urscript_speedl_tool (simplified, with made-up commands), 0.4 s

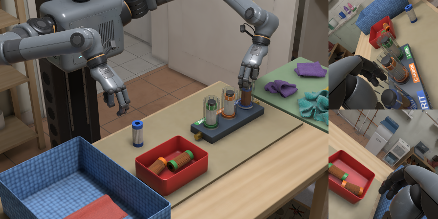R -157 912 1442, 0 100 -1, 65 0 -76, 48, tips 17 14 123, 26 79 125, 6 79 125, -13 40 67. L 303 1002 1760, 0 100 0, 47 0 88, 67, tips 16 -5 124, 27 -88 125, 6 -89 124, -13 -40 66. Base. Camera 1990, 0 54 84, 100 1 0

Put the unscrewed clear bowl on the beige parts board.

right: speedl(in_tool([0.000, 0.000, 0.000, 0.00, 0.00, 0.00]), a=5)
right: rq_move(128)
right: set_thumb([0.000, 0.000, 0.000])
right: set_index([0.000, 0.000, 0.000])
right: set_middle([0.000, 0.000, 0.000])
right: set_ring([0.000, 0.000, 0.000])
left: speedl(in_tool([0.001, 0.000, 0.002, 0.00, 0.00, 1.92]), a=5)
left: rq_move(75)
left: set_thumb([0.000, 0.000, 0.000])
left: set_index([0.000, 0.000, 0.000])
left: set_middle([0.000, 0.000, 0.000])
left: set_ring([0.000, 0.000, 0.000])
set_base([0.000, 0.000, 0.000])
